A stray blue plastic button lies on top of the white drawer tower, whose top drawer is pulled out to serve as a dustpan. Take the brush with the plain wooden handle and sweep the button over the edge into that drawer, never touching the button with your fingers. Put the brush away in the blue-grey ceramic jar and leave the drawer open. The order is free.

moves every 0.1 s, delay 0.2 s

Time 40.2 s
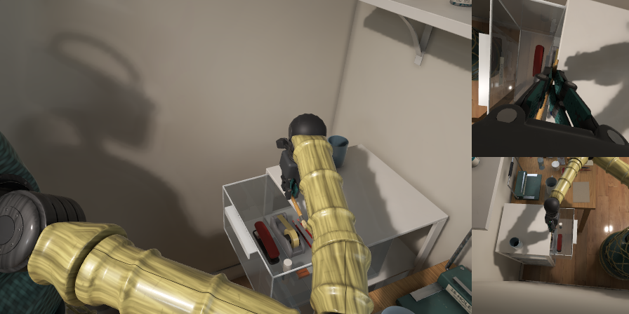C536 R539662431494597522597500525008e533617299

R514502516501494500500
R518502520501493500500
R520502522501492500500
R519502521501492500500
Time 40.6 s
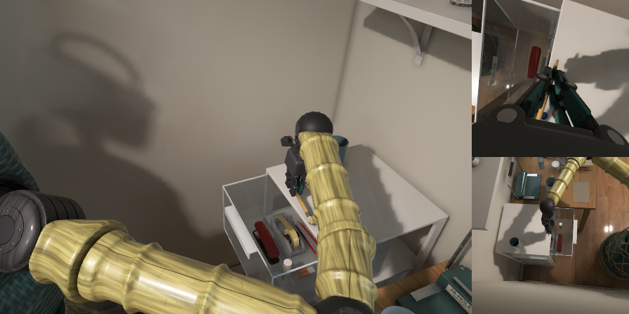C536 R545663437492597522594500533008e535611305

R513504514501495500500
R506508507501497499500
R499509500
R494508497
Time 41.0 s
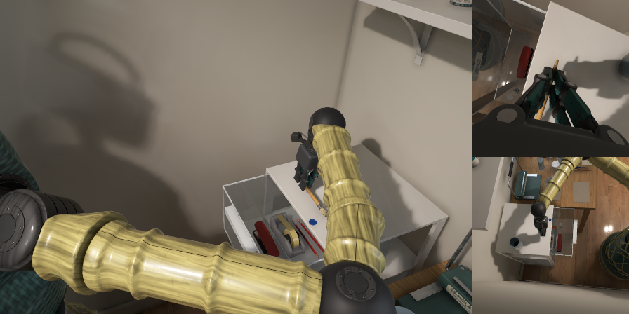C536 R551666444490597522591500541008e537606312

R490505495
R487502493
R484500491501500501500
R483499490
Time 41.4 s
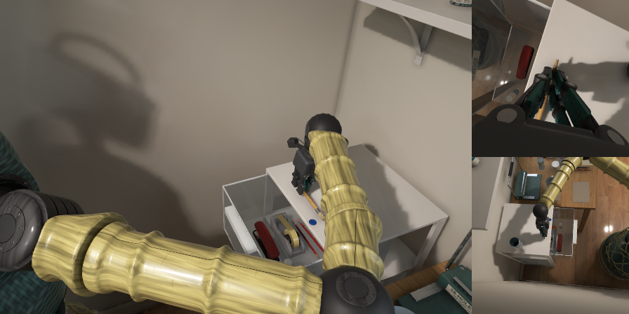C536 R548668442491597522591499542008e537608309

R482499489
R483499490
R483497490
R484493491500500501500
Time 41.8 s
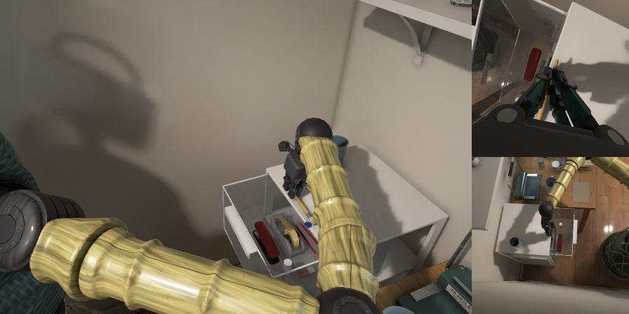C536 R540668437490597524591499542008e535613304

R489487494
R494485497
R497490499
hold
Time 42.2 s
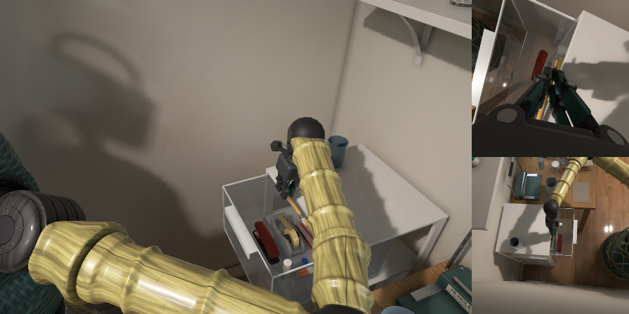C536 R536663434489597524591500541008e533616301

hold
hold
R503496506502500501500
R507491513505500502500
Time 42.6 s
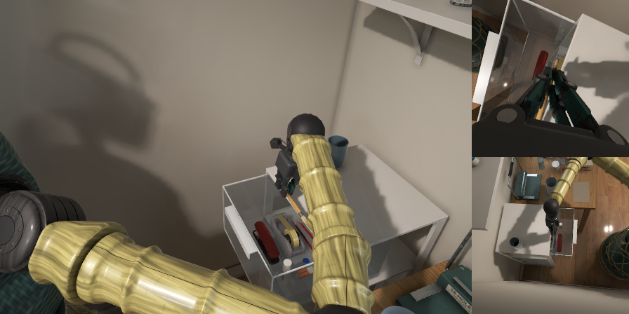C536 R535663434489597524591500542008e534615301

R513485522509500503500
R518479530512500505500
R522473534514500506500
R524469536515500507500
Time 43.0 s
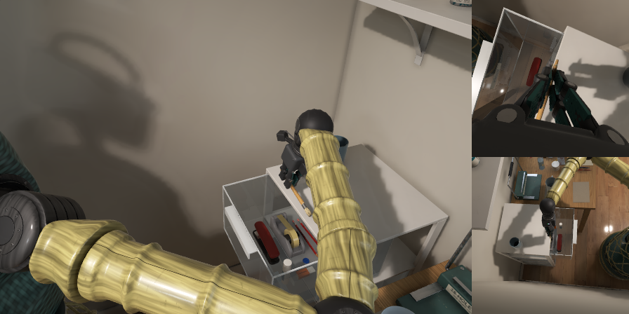C536 R541657443484592535591500542008e535612304

R524468535515500507500
R525467535515500506500
R525467534516501506500
R526466534516501507500
